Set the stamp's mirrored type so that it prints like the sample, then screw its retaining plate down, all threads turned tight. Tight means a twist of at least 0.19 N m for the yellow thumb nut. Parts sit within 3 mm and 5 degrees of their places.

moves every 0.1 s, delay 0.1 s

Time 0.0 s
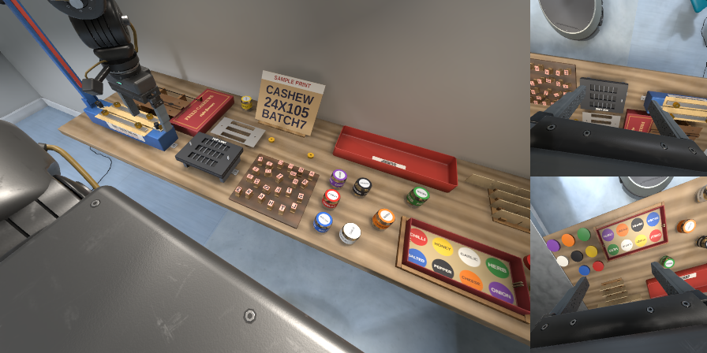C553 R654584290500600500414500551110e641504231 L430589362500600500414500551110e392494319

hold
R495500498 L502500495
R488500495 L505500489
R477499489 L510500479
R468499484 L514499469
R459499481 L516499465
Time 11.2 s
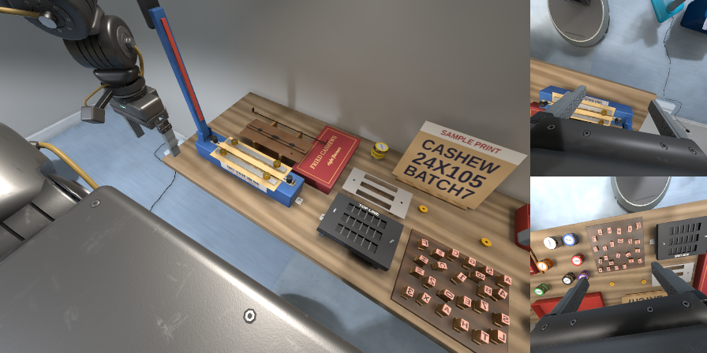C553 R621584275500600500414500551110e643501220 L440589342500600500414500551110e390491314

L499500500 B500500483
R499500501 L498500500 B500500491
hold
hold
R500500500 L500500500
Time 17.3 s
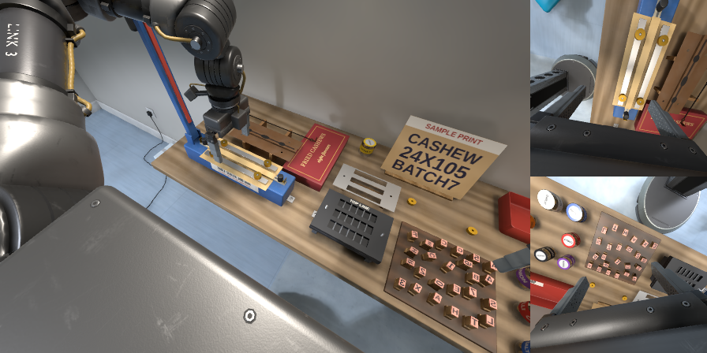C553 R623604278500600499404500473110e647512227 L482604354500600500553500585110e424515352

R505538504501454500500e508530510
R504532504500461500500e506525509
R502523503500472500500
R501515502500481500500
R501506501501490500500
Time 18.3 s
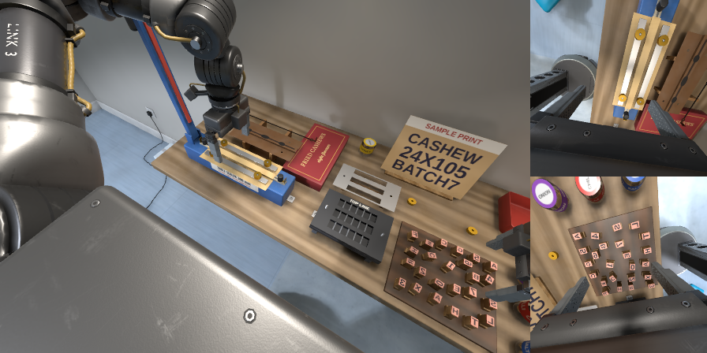C553 R625621280500600500447500415110e649524231 L482604354500600500553500585110e424514352

R496509514500502500460
R493515524500502500460
R491520531500502499460
R489525538500503499460
R488529540500504500460
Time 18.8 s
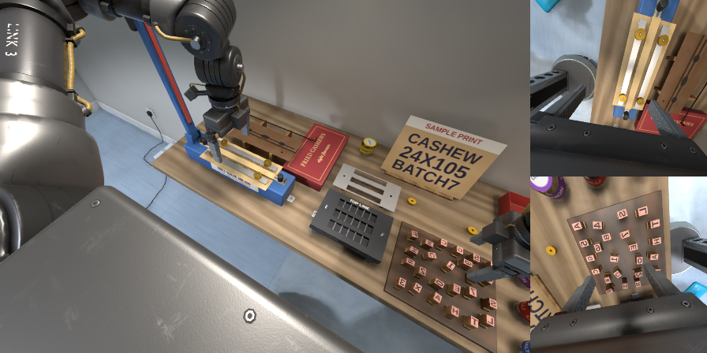C553 R622629291500600500445500417072e645529246 L482604354500600500553500585110e424514352

R490531533500503500460e483522536
R493530523501502500472e487519525
R497524512501502500500
R499517505
R500508501
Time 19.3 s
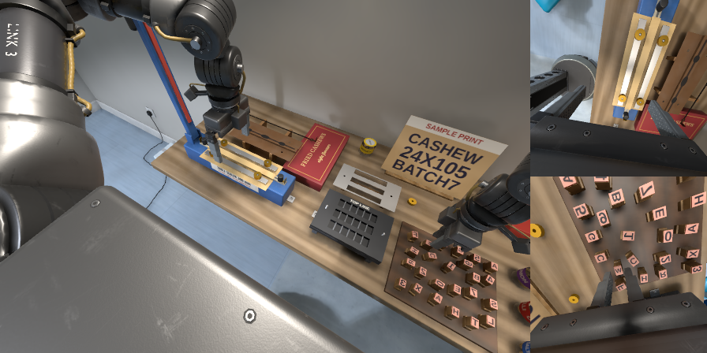C553 R618643303500600500441500420022e639539257 L482604354500600500553500585110e424514352

hold
hold
hold
R500508500
R500516500
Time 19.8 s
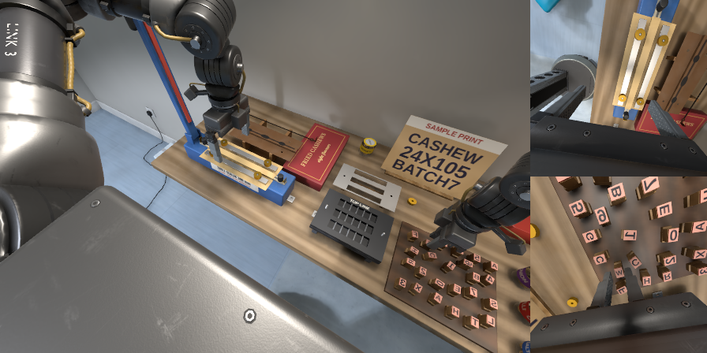C553 R618645304500600500440500420022e639540258 L482604354500600500553500585110e424514352

R500516499
R500510499500500500478
hold
hold
hold
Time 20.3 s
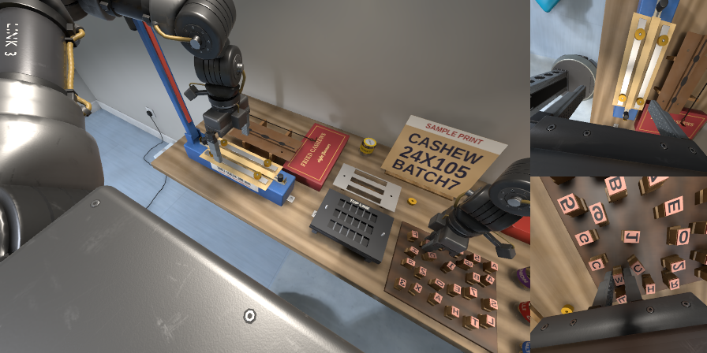C553 R618650304500600500441500420014e639544259 L482604354500600500553500585110e424514352

R500500500
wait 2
R500497500
R500493500
R500484500
R499475500500499500500
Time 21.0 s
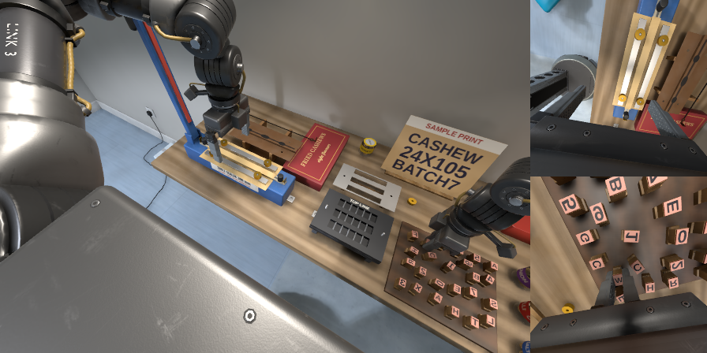C553 R618648304500600500441500420014e639542258 L482604354500600500553500585110e424514352

R496464502500492500500
R491458504500484500500e494467501
R478464510499475500500
R466476517499468500500
R457489521500465500500
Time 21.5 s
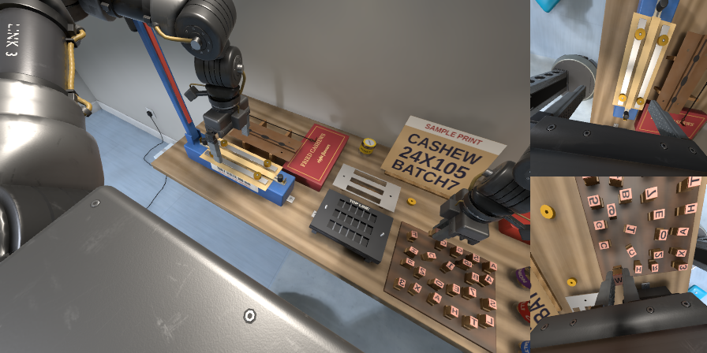C553 R612631307500600500464500407014e634529262 L482604354500600500553500585110e424515353

R455496522500464500500
R454500522500465500500e466495531
R454501522501465500500e462494531
R454501522501465500500
R454501522500464500500
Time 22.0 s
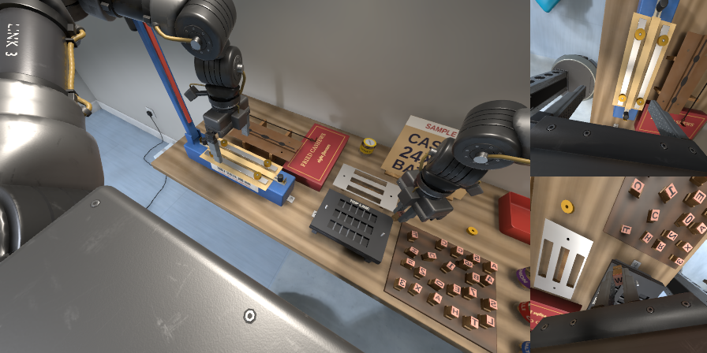C553 R586629319500600500534500406014e616526277 L482604354500600500553500585110e424515352

R453501522500464500500
R455501522500466501500
R461501519500470501500
R468501515500475500500
R478500511501483500500
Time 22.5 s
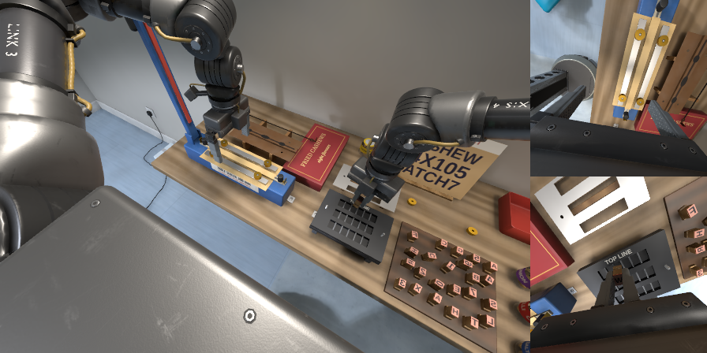C553 R566630328500600499577500436014e596526287 L482604354500600500553500585110e425515352

R486500507501489500500
R494500503
R498500500500498500500
hold
R500500500
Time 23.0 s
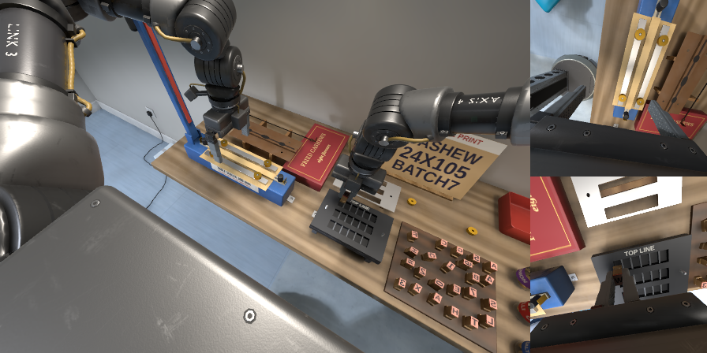C553 R561630331500600500585500448014e592526289 L482604354500600500553500585110e424515352

hold
R500504500
R500510500e502512502
R500514501e503518503
R500514501e503515502
R501512500e500509502
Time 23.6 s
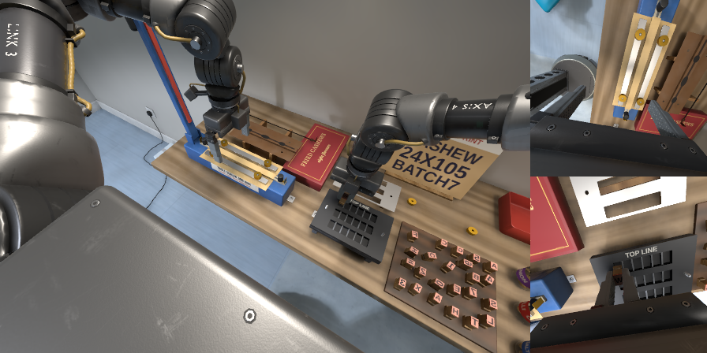C553 R561635331500600500585500448014e593532290 L482604354500600500553500585110e424515352

R500510499
R500507499
R500505500
hold
hold
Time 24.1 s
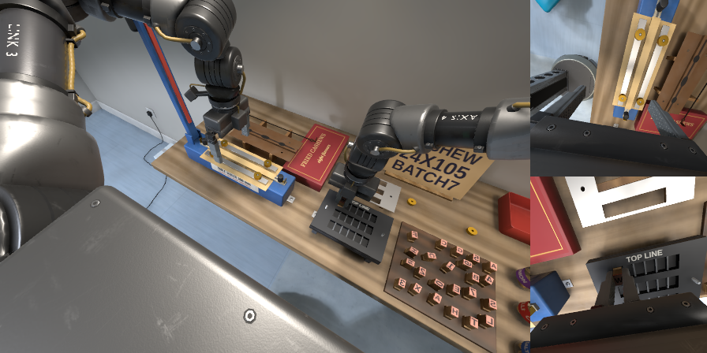C553 R561639331500600500585500448014e592534291 L482604354500600500553500585110e424515352

R500501500500500500510
R500501500500500500508
hold
hold
R500498500
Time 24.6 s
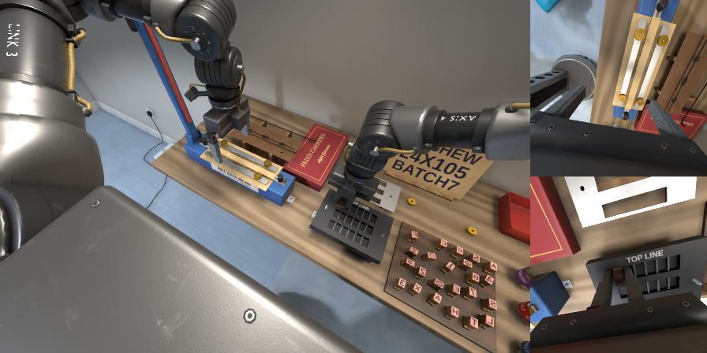C553 R561639331500600500585500448022e592534291 L482604354500600500553500585110e424515352

R500493500
R501486499
R509481495
R520481490
R534489485
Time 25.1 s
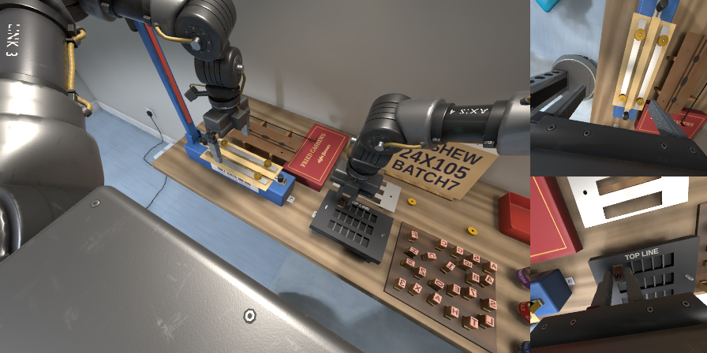C553 R565632329500600500585500448022e597529288 L482605354500600500553500585110e425515352

R544498481
R548503478
R549504478
R549504478e540504474
R548504478e538505473
